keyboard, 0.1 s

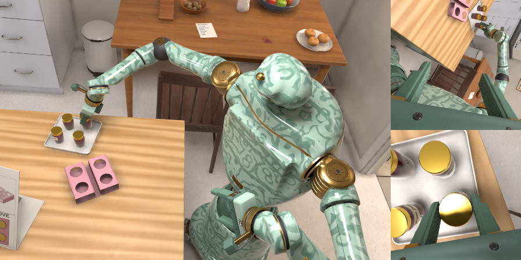R -340 1155 995, -37 93 5, 13 0 99, 43. L 153 801 427, -48 64 60, -32 -76 56, 70. Base. Camera 1225, 9 76 64, 99 -11 0

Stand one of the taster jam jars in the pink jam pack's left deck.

R> r20 x10
